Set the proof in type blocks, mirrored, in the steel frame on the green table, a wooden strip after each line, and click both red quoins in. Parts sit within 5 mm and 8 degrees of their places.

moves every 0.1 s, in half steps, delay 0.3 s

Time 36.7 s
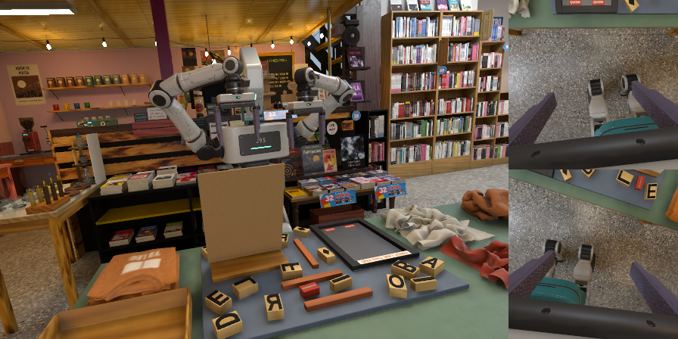C512 R483524492500600500406500465128e411473509 L548535512500600500406500465128e601481565

hold
R500496500 L500496500
R500486500e500486500 L500486500e500486500
R500474500e500472500 L500474500e500472500
R500462500e500462500 L500462500e500462500
R500452500e502458500 L500452500e498458500
R500450500e502458500 L500450500e498456500
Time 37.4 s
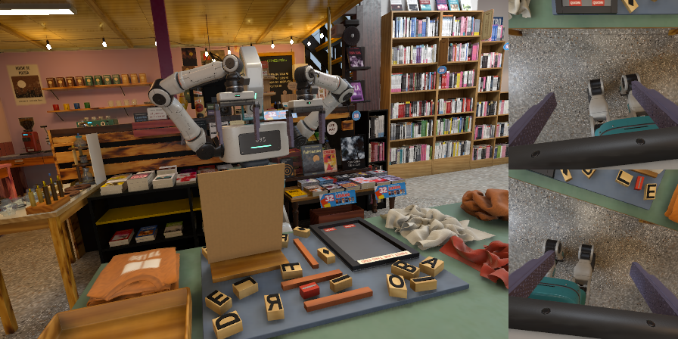C512 R483522492500600500406500465128e411472509 L548532512500600500406500465128e600480565

R500456500e500458500 L500456500e500460500
R500462500e500460500 L500460500e500460500
R500462500e500460500 L500462500e500460500
R500460500e500460500 L500462500e500460500
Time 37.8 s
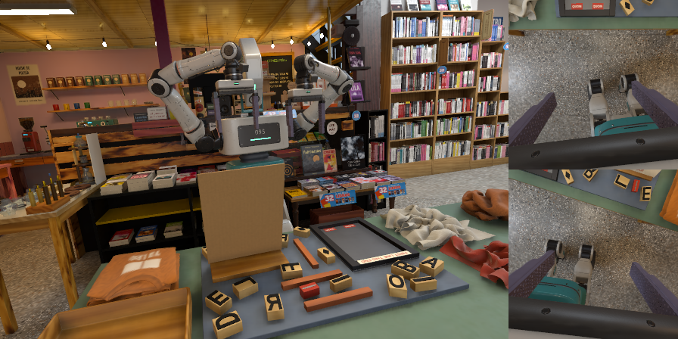C512 R483511492500600500406500465128e412463509 L548522512500600500406500465128e600471565

R500460500e500460500 L500460500e500460500
R500462500e500460500 L500462500e500460500
R500462500e500460500 L500460500e500460500
R500460500e500460500 L500460500e500460500
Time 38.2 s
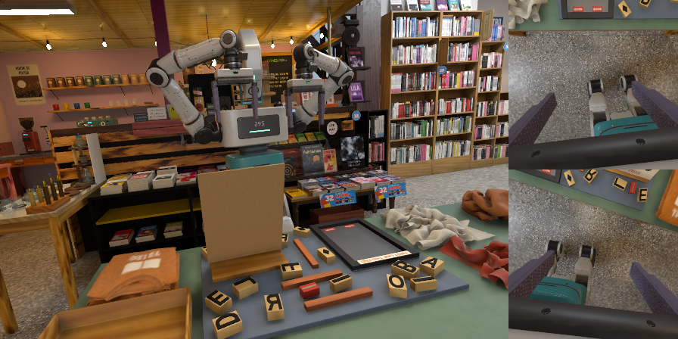C512 R483502492500600500406500465128e412454509 L548513512500600500406500465128e600462565

R500460500e500460500 L500460500e500460500
R500462500e500460500 L500462500e500460500
R500468500e498462498 L500468500e502462500
R500478500e496468498 L500478500e504470500
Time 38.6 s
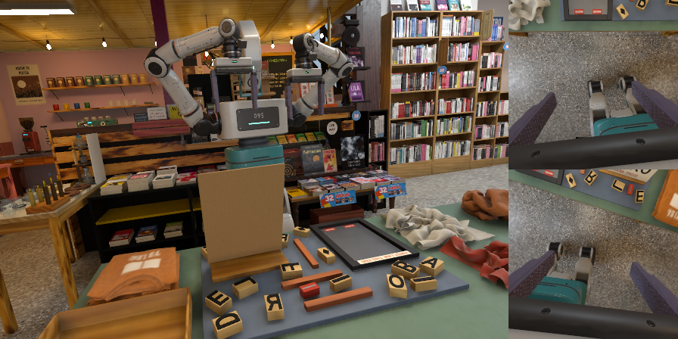C512 R483493492500600500406500465128e412445509 L548504512500600500406500465128e600453565

hold
hold
hold
hold
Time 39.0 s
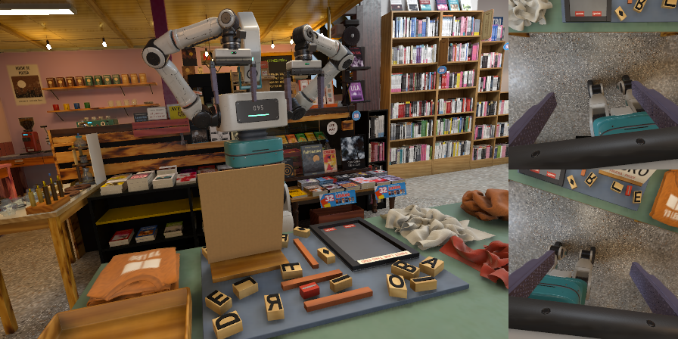C512 R483487492500600500406500465128e411436509 L548498512500600500406500465128e600445565

hold
B500500499
B500500493
B500500482
B500500468
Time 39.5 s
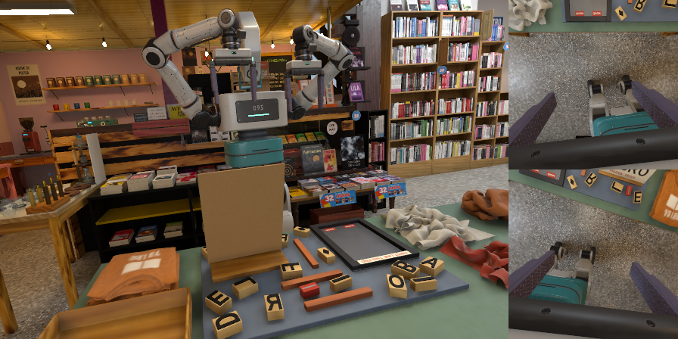C512 R483487492500600500406500465128e411436509 L548498512500600500406500465128e601445565

R496500500 L498500498 B500500456
B500500446
B500500438
B500500432
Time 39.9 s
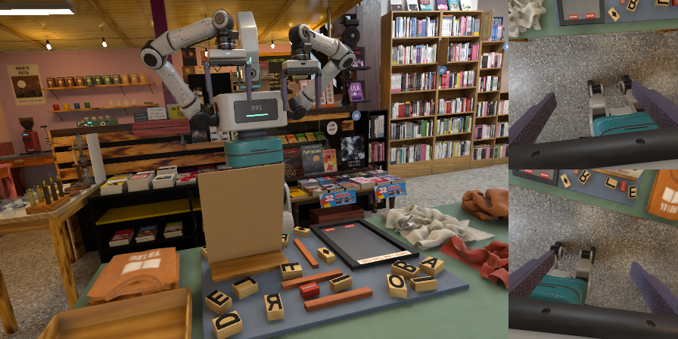C512 R476487492500600500404500472128e407436513 L543498508500600500404500472128e599445559

L498498500 B499500428
B499500427
R498498500 B500500429
B500500433
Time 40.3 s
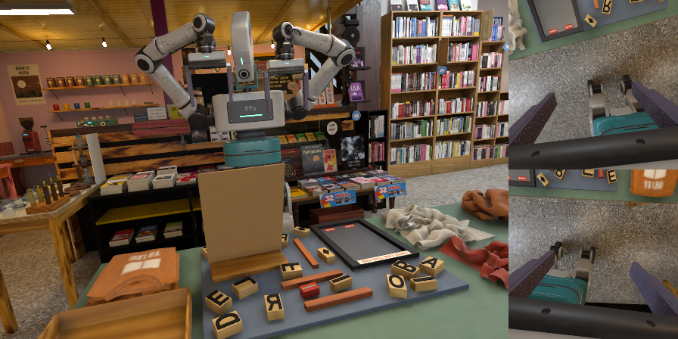C512 R458487497500600500400500491128e395436530 L527498499500600500400500491128e592445538

B500500439
B500500447
R502500500 B500500458
L502500500 B500500470
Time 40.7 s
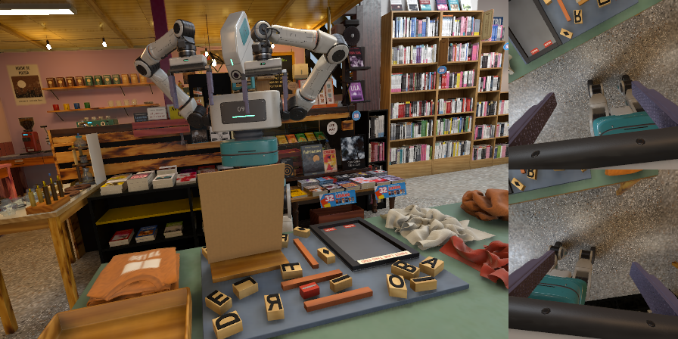C512 R439487506500600500401500513128e385436552 L507498493500600500401500513128e579444517

B500500483
R502500500 L504500500 B502500495
R502500500 B509500502
B520500504
